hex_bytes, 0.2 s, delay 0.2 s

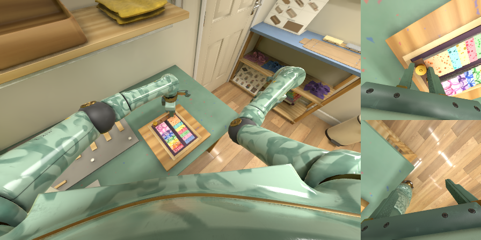R 412 518 375, 0 100 0, 99 0 11, 110. L -48 564 392, -1 100 0, -2 0 -100, 31. Base. Camera 636, 0 86 52, 100 0 0

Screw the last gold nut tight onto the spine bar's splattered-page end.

800800800800800800000800800800800800800FFF800800800
